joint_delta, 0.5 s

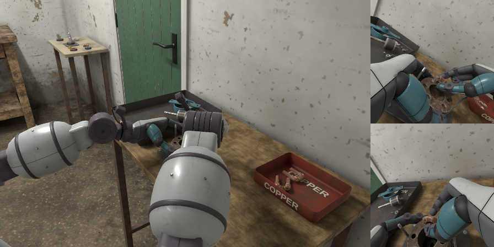R joints 39 21 -36 106 30 -54 61, 691 67 76, 4 70 -71, 100 -6 0, 10, tips 21 36 153, 23 80 155, 9 54 93. L joints 12 16 -11 113 29 -33 60, 650 85 48, 40 -82 -41, -90 -44 -2, 86, tips 25 -5 154, 31 -112 155, 8 -112 154. Torso joints 520. Camera 194 -507 532, 54 69 -48, 79 -61 1

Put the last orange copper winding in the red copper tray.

R502499500498501499500490t500506500i501490500m500500500 L502497500492501492504485t500451492i498530498m497517499
